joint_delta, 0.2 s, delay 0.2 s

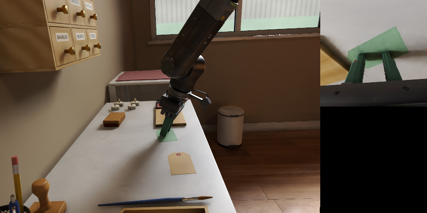R joints -15 50 91 12 19 -23, 602 96 15, 31 16 -94, -45 90 0, 30. Torso joints 453. Camera 127 565 316, 69 -65 -31, -70 -72 -5

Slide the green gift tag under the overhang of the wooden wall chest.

R491510488493494515500
